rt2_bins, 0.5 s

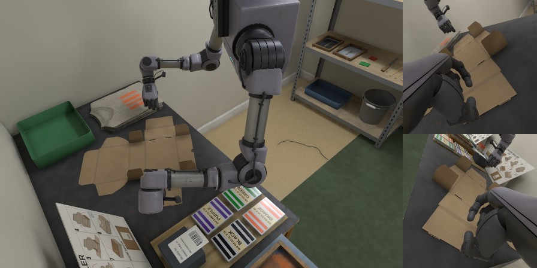R 398 -262 69, -1 15 -99, 0 99 15, 9, tips 15 29 108, 22 63 109, 5 43 74, -11 41 66, -27 37 59. L 398 264 68, 0 -15 -99, 0 99 -15, 9, tips 15 -30 109, 22 -64 110, 5 -43 74, -11 -40 66, -27 -37 60. Base. Camera 288 878 978, -7 -71 -70, -99 15 -6

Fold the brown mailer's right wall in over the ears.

0 129 126 127 127 128 128 232 128 128 128 128 128 128 128 128 128 128 128 128 128 128 128 129 130 127 129 128 128 231 128 128 128 128 128 128 128 128 128 128 128 128 128 128 128 128 128 128
